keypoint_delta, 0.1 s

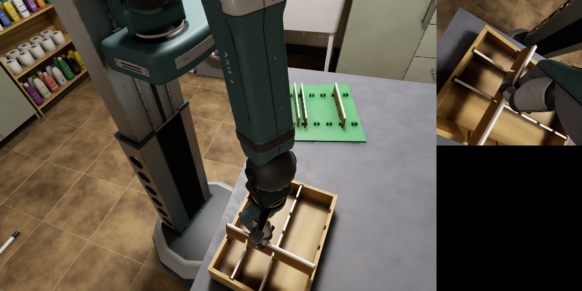R 56 570 233, 45 82 -35, -63 57 53, 0, tips 38 72 101, 21 58 127, 5 40 64. Base. Camera 671, -8 73 68, 99 11 0

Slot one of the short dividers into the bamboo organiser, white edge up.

R498509504504493493504494492t487506496i502493498m500500500 B500500500
